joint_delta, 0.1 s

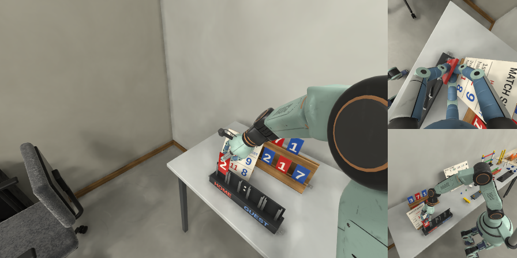R joints 16 12 106 45 40 11, 521 -48 173, 41 30 -86, 53 -85 -4, 3, tips 0 -12 146, 6 4 146, -7 4 145. Torso joints 160. Base. Camera 67 190 667, 79 -18 -58, -23 -97 0

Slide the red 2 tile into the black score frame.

R500505504507494491497t501514492i493488493m506492495
